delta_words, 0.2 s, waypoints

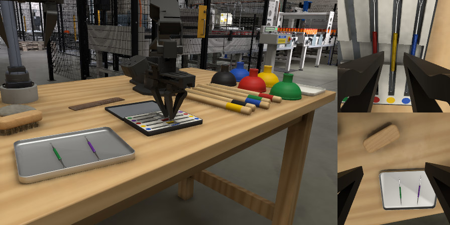R -290 42 589, -1 100 2, 85 0 52, 66. L 5 204 639, 1 100 0, 58 -1 -81, 21. Camera 234, 1 30 95, 100 -3 0

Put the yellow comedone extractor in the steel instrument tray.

R right 0 L down 2 tipaway 0 open 1
